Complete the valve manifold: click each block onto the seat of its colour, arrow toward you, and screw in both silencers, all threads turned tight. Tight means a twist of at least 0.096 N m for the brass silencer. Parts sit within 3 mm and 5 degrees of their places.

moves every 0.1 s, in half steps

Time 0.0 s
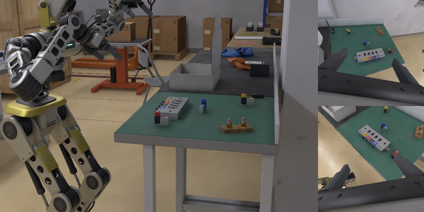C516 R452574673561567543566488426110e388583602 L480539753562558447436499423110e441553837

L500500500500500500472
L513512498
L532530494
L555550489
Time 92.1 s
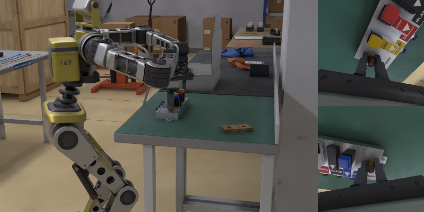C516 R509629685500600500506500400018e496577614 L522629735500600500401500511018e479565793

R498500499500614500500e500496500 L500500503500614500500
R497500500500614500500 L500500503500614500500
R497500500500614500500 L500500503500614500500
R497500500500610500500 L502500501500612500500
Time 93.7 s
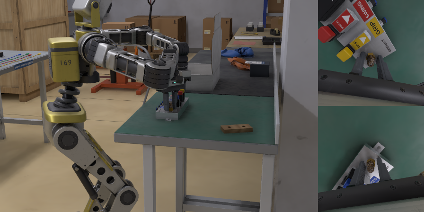C516 R509629685500600500420500440029e496578614 L522629736500600500455500589029e479566793

R501500498500386500500 L500500500500388500500
R500500500500386500500 L500500500500386500500
R500500500500386500500e502492501 L500500500500386500500
R500500500500386500500 L500500500500386500500
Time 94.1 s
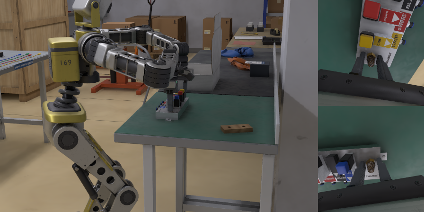C516 R509629685500600500501500400029e496577614 L522629736500600500401500517029e479565793

R500500500500386500500 L500500500500386500500
R500500500500386500500 L500500500500386500500
R500500500500386500500 L500500500500386500500
R500500500500386500500 L500500500500386500500
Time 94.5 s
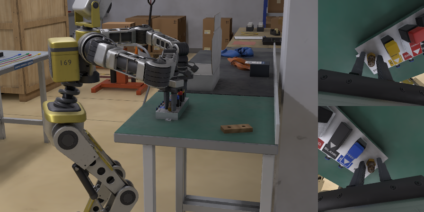C516 R509629685500600500575500433029e496577614 L522629736500600500421500438029e479564793

R500500500500386500500e502492501 L500500500502386501500
R500500500500386500500 L500500500502386501500
R500500500500386500500 L500500500500386500500
R500500500499386502500 L500500500500386500500e499490502
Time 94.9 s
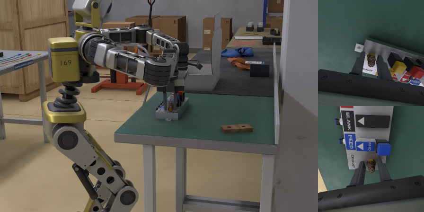C516 R509629685500600500599500511029e496576614 L522629736500600500493500400029e479564793

R500500500499386502500 L500500500500386500500
R500500500500386500500 L500500500500386500500
R500500500500386500500 L500500500502386501500
R500500500500386500500 L500500500502386501500
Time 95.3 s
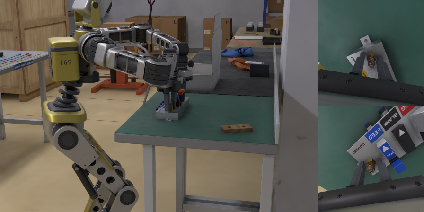C516 R509629685500600500558500581029e496575614 L522629736500600500570500428029e479562793

R500500500500390500500 L500500500500390500500
R500500500500424500500 L500500500500424500500
R500500500499468502500 L500500500500468500500
hold
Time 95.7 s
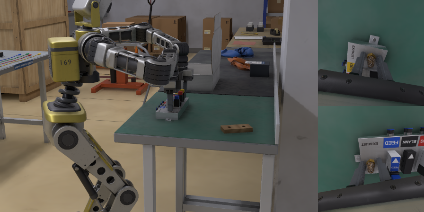C516 R509629685500600500507500600029e496575614 L522629735500600500597500475029e479562793

R500500500500500500471 L500500500500500500471
hold
hold
hold
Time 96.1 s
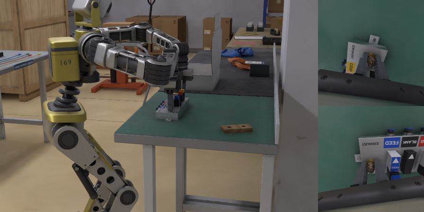C516 R509629685500600500507500600018e496575614 L522629735500600500597500476018e479562793

R500500500500504500500 L500500500500504500500
R500500500500538500500e502494501 L500500500500538500500
R500500500500582500500 L500500500500582500500
R500500500500608500500 L500500500500606500500
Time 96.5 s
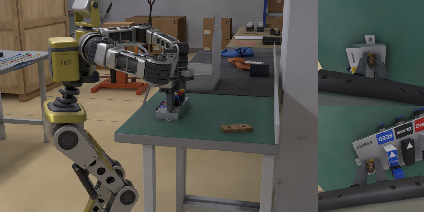C516 R509629685500600500545500589018e496575614 L522629735500600500580500440018e479562793

R500500500500614500500 L500500500500612500500
R500500500501614498500 L500500500500614500500
R500500500501614498500 L500500500500614500500
R500500500500614500500e500498497 L499500502500614500500
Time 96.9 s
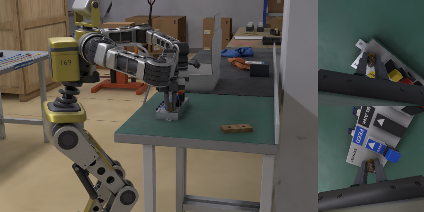C516 R509629685500600500596500527018e496576614 L522629735500600500510500400018e479563793

R498500499500614500500 L499500502498614499500
R498500499498614499500 L499500502500614500500
R498500499498614499500 L499500502500614500500
R498500499500614500500 L499500502500614500500
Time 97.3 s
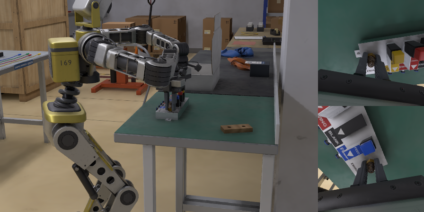C516 R509629685500600500584500446018e496576614 L522629735500600500433500426018e479564793

R498500499500614500500 L499500502500614500500
R498500499498614499500e500498497 L499500502500614500500
R498500499498614499500 L499500502500614500500
R498500499498614499500 L500500503499614502500
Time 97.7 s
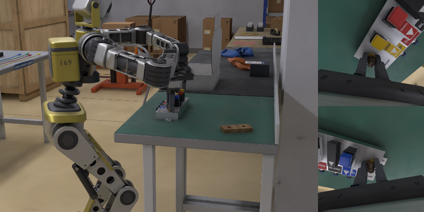C516 R509629685500600500516500401018e496577614 L522629735500600500400500501018e479565793

R498500499498614499500 L500500503499614502500
R498500499500614500500 L500500503500614500500
R497500500500614500500 L500500503500614500500
R497500500498614499500 L500500503500614500500
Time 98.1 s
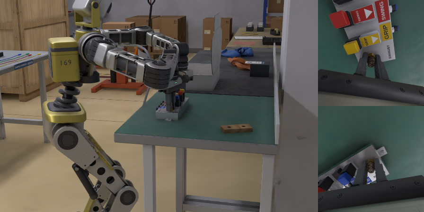C516 R509629685500600500438500422018e496578614 L522629735500600500434500575018e479566793

R497500500500610500500e500498500 L502500501500610500500
R497500500500576500500 L502500501500576500500
R499500502500532500500 L502500501500532500500
hold
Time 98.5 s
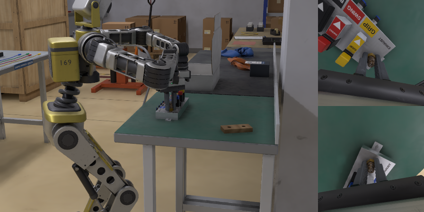C516 R509629685500600500410500457018e496578614 L522629735500600500473500596018e479566793

hold
R499500502500498500511 L502500501500500500511
hold
R500500500500500500500
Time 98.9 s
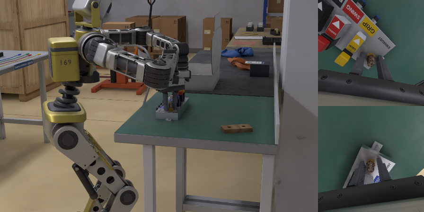C516 R509629685500600500410500456029e496578614 L522629736500600500473500596029e479566793

hold
R500500500500498500500 L498498499500496500500
R500500500500462500500 L498498499500462500500
R500500500500418500500 L500500500500418500500
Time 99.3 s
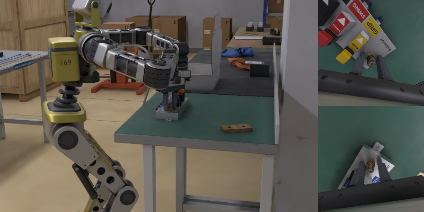C516 R509629685500600500415500447029e496578614 L522629736500600500463500593029e479566793

R500500500500392500500 L500500500500392500500e499494502
R500500500500386500500 L500500500500386500500
R500500500500386500500 L500500500500386500500
R500500500500386500500 L500500500500386500500
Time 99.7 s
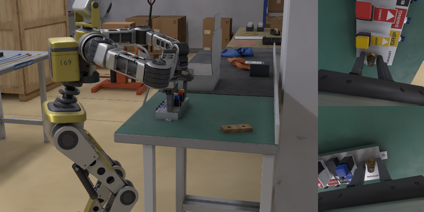C516 R509629685500600500480500402029e496578614 L522629735500600500407500537029e479565793

R500500500500386500500e502492501 L500500500500386500500
R500500500500386500500 L500500500500386500500
R500500500500386500500 L500500500500386500500
R500500500500386500500 L500500500500386500500
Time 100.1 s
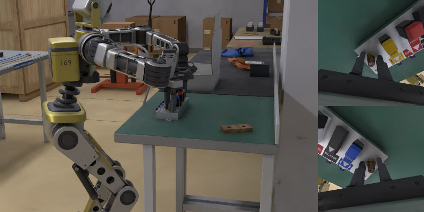C516 R509629685500600500567500426029e496577614 L522629735500600500416500447029e479565793

R500500500500386500500 L500500500500386500500e500490500
R500500500500386500500 L500500500502386501500
R501500498499386502500 L500500500502388501500
R501500498499386502500 L500502500500386500500
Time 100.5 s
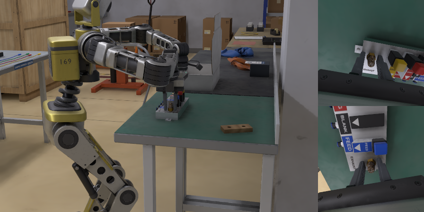C516 R509629685500600499600500501029e496576614 L522629735499600500483500402029e479564793

R500498500500386500500 L500500500500386500500
R499500502500386500500 L500500500500386500500
R500500500500386500500 L500500500500386500500
R500500500500386500500 L500500500502386501500
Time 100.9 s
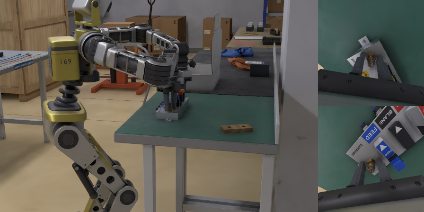C516 R509629685500600500566500575029e496576614 L522629736500600500562500421029e479563793

R500500500500386500500 L500500500502386501500e500490497
R500500500499390502500e504492501 L500500500500390500500
R500500500499424502500 L500500500500424500500
R500500500500468500500 L500498500500468500500
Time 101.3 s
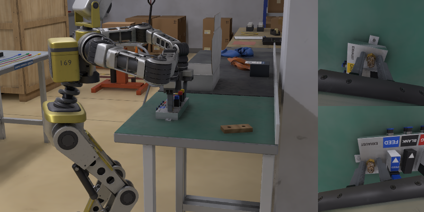C516 R509629685500600499508501600029e496575614 L522629736500600500597500475029e479562793

hold
R500500500500500500471 L500500500500500500471
R500500500
hold
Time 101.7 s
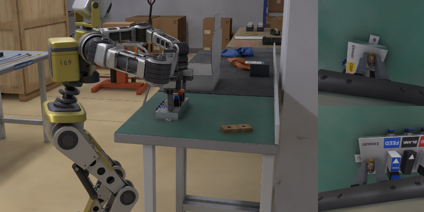C516 R509629685500600499507500600018e496574614 L522629735500600500597500476018e479562793

hold
R500500500500504500500 L500502500500504500500
R500500500500538500500 L500502500500538500500
R500500500500582500500 L500502500500582500500
R500500500500608500500 L500502500500606500500
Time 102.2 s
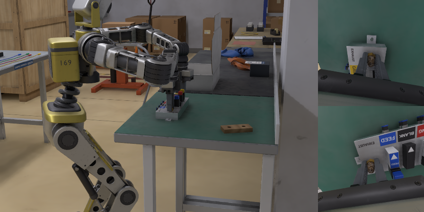C516 R509629685500600499535501594018e496575614 L522629735500600500586500449018e479562793

R500500500500614500500 L500502500500612500500
R500500500501614498500 L500502500500614500500
R500500500501614498500e498498499 L500502500500616500500
R500500500500614500500 L500502500500614500500
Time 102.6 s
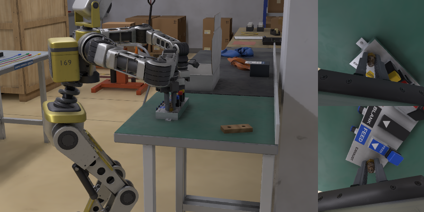C516 R509629685500600500593500537018e496576614 L522629735500600500520500402018e479563793

R498500499500614500500 L499502502500614500500
R498500499500614500500 L499502502500614500500
R498500499500614500500 L499502502500614500500
R498500499498614499500 L500502500500614500500
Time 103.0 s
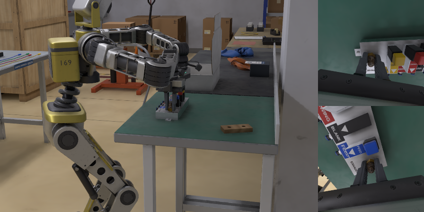C516 R509629685500600500589500455018e496577614 L522629735500600500441500420018e479564793

R498500499498614499500e502498501 L500502500499614502500
R498500499500614500500 L499502502499614502500
R498500499500614500500 L499502502500614500500
R498500499498614499500 L499502502500614500500
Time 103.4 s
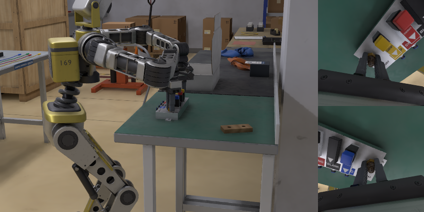C516 R509629685500600500527500404018e496577614 L522629735500600500400500490018e479565793

R498500499500614500500 L499502502499614502500
R498500499500614500500 L500502500499614502500
R497500500498614499500e501498498 L500502500500614500500
R497500500500614500500 L500502500500614500500
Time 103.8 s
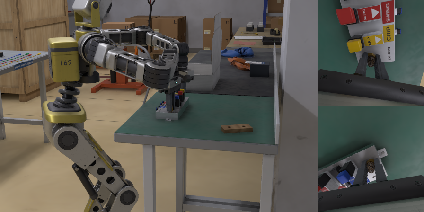C516 R509629685500600500446500416018e496578614 L522629735500600500426500567018e479566793

R497500500500610500500 L500502500499612502500
R497500500500576500500 L500502500500576500500
R499500502500532500500 L500502500500532500500
hold
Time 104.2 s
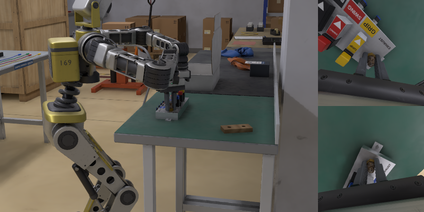C516 R509629685500600499410500457018e496578614 L522629735500600500473500596018e479566793

hold
R499500502500498500511 L500502500500500500511
hold
R500500500
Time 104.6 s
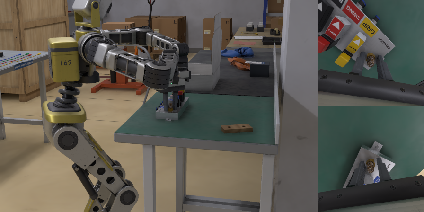C516 R509630685500600500410500456029e496578614 L522630736500600500473500596029e479566793

R500500500500500500500
R500500500500498500500 L500498500500496500500
R500500500500462500500 L500498500500462500500
R500500500500418500500 L500500500500418500500e500494500
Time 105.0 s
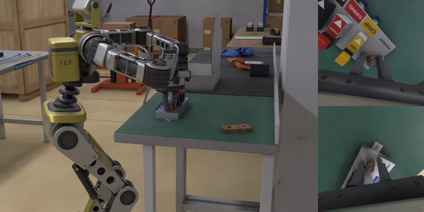C516 R509630685500600499412500453029e496578614 L522629736500600500469500595029e479566793

R500500500500394500500 L500500500500392500500
R500500500500388500500 L500500500500386500500
R501500498500386500500 L500500500500386500500
R501500498500386500500 L500500500500386500500
